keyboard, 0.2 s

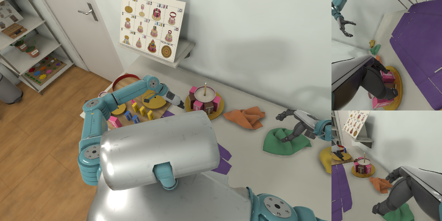R 372 695 348, -42 90 7, 15 0 99, 81, tips 15 -2 124, 21 95 126, 4 95 125. L -39 857 608, 17 94 30, -85 -2 53, 35, tips 15 -12 124, 15 -81 125, 6 -44 74. Base. Camera 990, -10 83 56, 99 12 0

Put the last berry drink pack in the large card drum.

L> a48 r3 s5 k1 q1 x1
